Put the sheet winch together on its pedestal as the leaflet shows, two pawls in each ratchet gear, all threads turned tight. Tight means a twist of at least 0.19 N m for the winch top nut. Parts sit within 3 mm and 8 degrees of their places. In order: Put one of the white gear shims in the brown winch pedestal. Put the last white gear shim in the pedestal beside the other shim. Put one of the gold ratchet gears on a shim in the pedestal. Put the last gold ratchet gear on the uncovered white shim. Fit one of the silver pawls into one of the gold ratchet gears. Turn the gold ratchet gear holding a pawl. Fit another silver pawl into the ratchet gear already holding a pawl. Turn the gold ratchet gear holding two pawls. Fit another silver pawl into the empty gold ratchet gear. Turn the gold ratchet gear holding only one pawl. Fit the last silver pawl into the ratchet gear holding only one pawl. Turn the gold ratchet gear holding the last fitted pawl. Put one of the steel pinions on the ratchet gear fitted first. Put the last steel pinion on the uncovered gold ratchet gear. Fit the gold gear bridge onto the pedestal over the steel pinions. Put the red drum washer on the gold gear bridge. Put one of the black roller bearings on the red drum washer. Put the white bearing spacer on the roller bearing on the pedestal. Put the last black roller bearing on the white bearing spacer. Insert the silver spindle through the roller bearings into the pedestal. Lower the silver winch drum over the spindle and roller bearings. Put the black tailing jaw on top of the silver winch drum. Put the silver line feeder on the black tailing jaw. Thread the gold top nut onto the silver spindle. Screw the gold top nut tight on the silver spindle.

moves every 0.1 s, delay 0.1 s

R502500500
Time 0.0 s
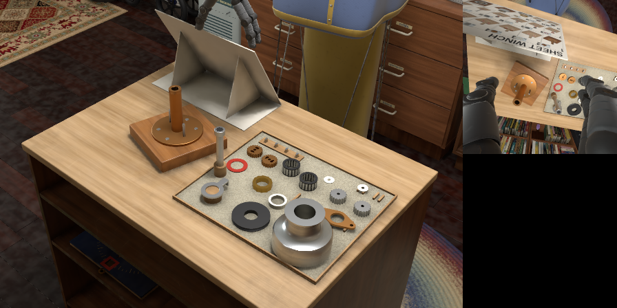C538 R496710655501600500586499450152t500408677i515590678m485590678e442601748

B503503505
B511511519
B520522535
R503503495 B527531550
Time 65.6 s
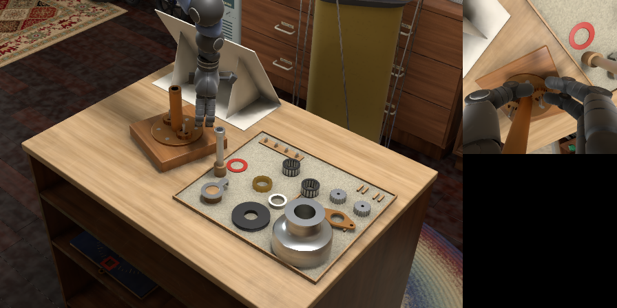C538 R481767626492600499519501402015t500479658i515517659m485517660e422640700

R522506504501466499500t500501500i500499500m500499500e502500495
R522505503501466499500t500503500i500498500m500498500e502501495
R521506504501466498500t500499502i500502502m500503502e501500497
R522505503501466498500i500502501e502499495
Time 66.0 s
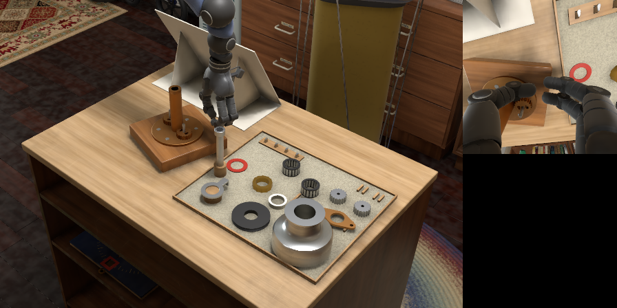C538 R490769628495600497565501424010t500483657i515515659m485515659e423640697

R522505503501466499500e503501493
R522505503501466499500e505500491
R522506503501465499500
R521505503501465500500
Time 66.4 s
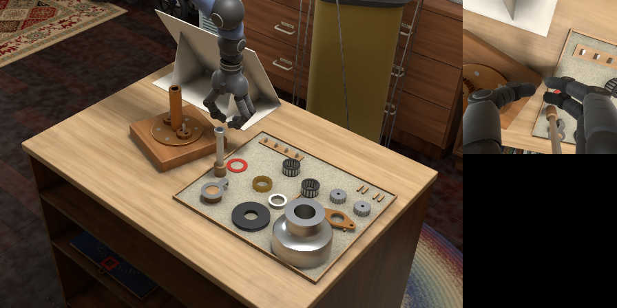C538 R499771628497600496594501466013t500482658i515517660m485517660e426640692

R522505504501466500500
R522505503502466500500e507500486
R522506503502466500500
R522505503501466500500e509497485
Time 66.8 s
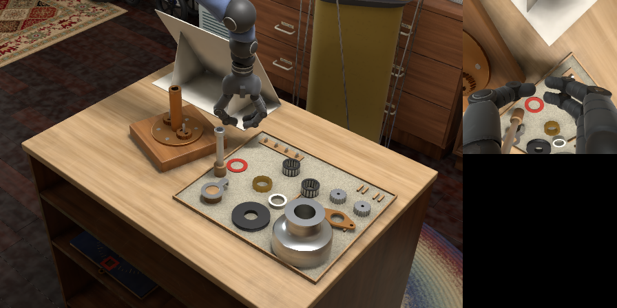C538 R508774629499600497599502517013t500482658i515517660m485517660e430641685

R522505503501466500500
R522505503501466501500
R522506504501466501500
R521506503501466501500e513499482
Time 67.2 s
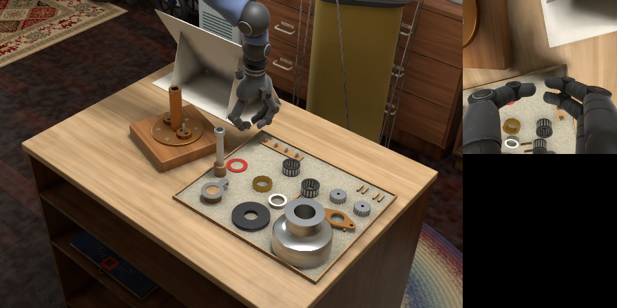C538 R517776631499600498578502563013t500482658i515517660m485517660e435641677

R519507503501470501500e512499483
R516509502501475500500e510501487
R511510502500484500500e506505493
R506508501500492500500
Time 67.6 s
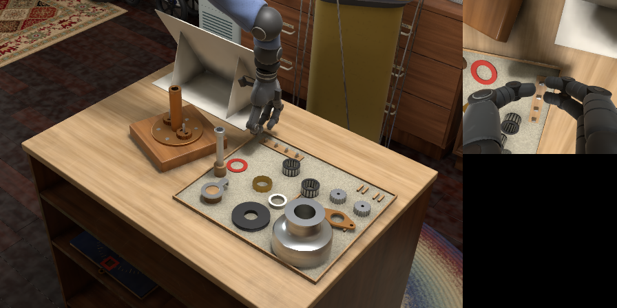C538 R524780631498600499549502587013t500482658i515517660m485517660e440641670

hold
hold
R501500501
hold
